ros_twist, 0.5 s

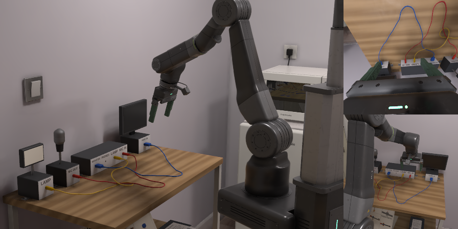R 585 57 214, 26 10 -96, -38 93 0, 110. Base. Camera -969 1213 667, 77 -60 -22, -61 -79 1

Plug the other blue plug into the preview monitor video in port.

twist: {linear: {x: -0.093, y: 0.040, z: 0.070}, angular: {x: 0.04, y: -0.12, z: 0.01}}
gripper: {position: 0.110}
cmd_vel: {linear: {x: 0.000, y: 0.000}, angular: {z: 0.000}}
